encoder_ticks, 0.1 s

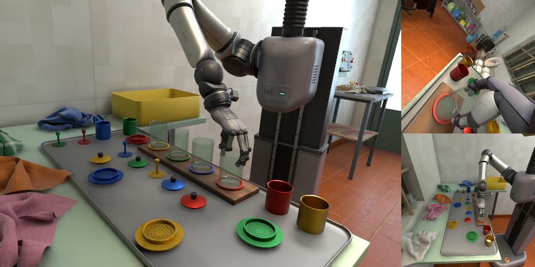R joints 134 27 34 126 -77 -8 9, 391 16 92, 0 0 -100, 36 93 0, 51, tips 12 7 105, 20 71 105, 5 71 105, -8 36 47. Torso joints 752. Base. Camera 910 288 327, -78 -55 -30, -59 81 6
3576,2360,2434,3486,1177,1953,2148,51,12,7,105,20,71,105,5,71,105,-8,36,47,752,0,0,2048

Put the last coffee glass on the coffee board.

3577,2356,2429,3486,1174,1960,2152,52,12,6,105,20,73,105,5,72,105,-8,36,46,752,0,0,2048
